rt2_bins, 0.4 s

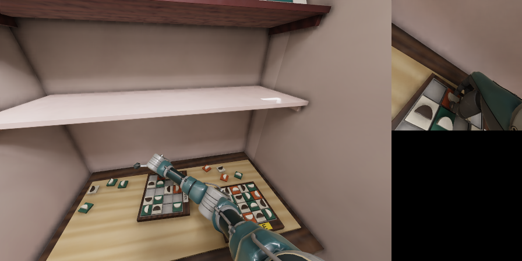R 713 -225 54, 1 0 -100, 86 -50 1, 6, tips 15 31 124, 16 59 125, 7 45 63, -10 43 56, -22 42 51. Base. Camera 128 -58 692, 70 -52 -49, -60 -80 0

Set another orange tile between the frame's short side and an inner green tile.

0 127 127 137 128 128 129 227 128 121 129 127 135 130 128 128 128 128 128 128 128 128 128 128 128 128
